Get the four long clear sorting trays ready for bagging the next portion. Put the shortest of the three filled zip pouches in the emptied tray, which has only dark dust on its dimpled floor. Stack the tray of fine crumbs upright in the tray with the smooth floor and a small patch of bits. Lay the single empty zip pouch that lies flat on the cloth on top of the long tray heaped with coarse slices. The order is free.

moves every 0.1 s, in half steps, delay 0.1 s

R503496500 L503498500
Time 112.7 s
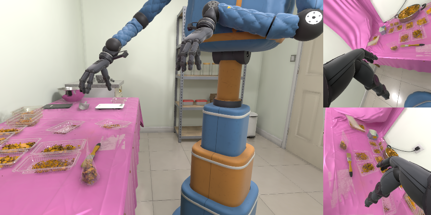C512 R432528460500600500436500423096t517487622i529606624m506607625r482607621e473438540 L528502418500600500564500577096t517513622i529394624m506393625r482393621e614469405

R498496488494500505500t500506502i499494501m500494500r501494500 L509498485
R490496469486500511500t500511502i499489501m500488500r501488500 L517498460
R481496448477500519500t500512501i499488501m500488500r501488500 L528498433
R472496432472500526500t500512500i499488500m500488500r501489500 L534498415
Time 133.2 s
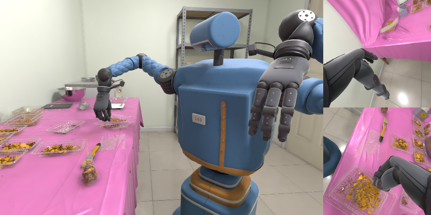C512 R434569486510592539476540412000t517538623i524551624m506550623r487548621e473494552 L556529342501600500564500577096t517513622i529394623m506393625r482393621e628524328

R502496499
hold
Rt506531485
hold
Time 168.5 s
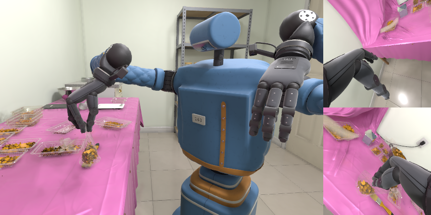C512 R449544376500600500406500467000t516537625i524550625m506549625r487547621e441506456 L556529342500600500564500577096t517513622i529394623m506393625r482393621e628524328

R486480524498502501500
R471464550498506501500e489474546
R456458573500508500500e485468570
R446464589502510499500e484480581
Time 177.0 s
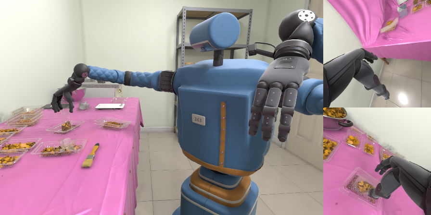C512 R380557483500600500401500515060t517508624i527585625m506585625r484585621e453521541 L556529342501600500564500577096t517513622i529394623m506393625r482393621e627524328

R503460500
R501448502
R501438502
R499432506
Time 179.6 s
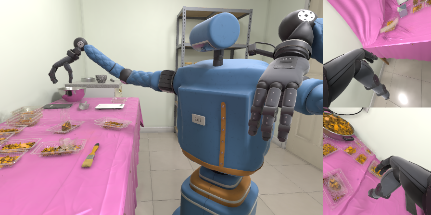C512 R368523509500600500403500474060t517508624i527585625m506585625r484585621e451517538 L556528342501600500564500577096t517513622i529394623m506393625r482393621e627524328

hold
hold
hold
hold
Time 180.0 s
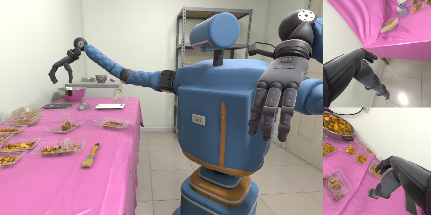C512 R368523509500600500403500474060t517508624i527585625m506585625r484585621e451517538 L556528342501600500564500577096t517513622i529394623m506393625r482393621e627524328

hold
hold
hold
hold
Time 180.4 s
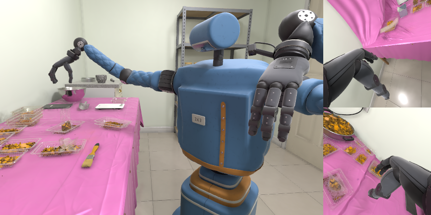C512 R368523509500600500403500474060t517508624i527585625m506585625r484585621e451517538 L556528342501600500564500577096t517513622i529394623m506393625r482393621e627524328

done
